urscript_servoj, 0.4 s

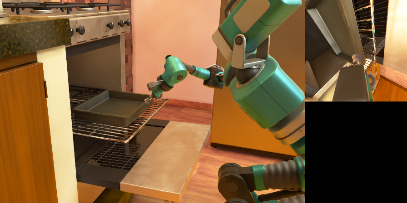R joints 88 67 -27 128 -130 91 -34, 520 -271 609, 64 -15 -75, -73 18 -66, 40. Torso joints 59. Camera 326 875 1006, 14 -94 -32, -99 -15 1
servoj([1.5403, 1.1714, -0.4775, 2.2317, -2.2708, 1.5883, -0.5994])
rq_move(0)
set_torso([0.059])

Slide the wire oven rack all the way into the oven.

servoj([1.2450, 1.2848, -0.5488, 2.4658, -2.6879, 1.3729, -0.2973])
